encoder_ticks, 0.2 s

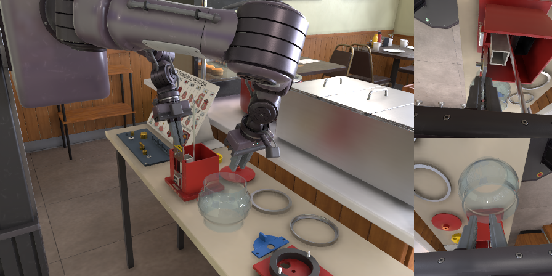R joints 84 60 -108 109 -51 7 46, 428 -170 191, 0 42 -91, -100 0 0, 18. L joints 66 54 -93 117 -52 -7 55, 373 71 178, 0 -47 -88, 100 1 0, 4. Torso joints 876. Base. Camera -65 -845 618, 47 79 -39, 86 -50 1
3006,2735,825,3286,1465,2131,2577,18,2797,2658,995,3375,1462,1965,2669,4,876,0,0,2048

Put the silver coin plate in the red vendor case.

3006,2735,825,3286,1465,2131,2577,18,2766,2645,982,3342,1494,1952,2633,0,876,0,0,2048
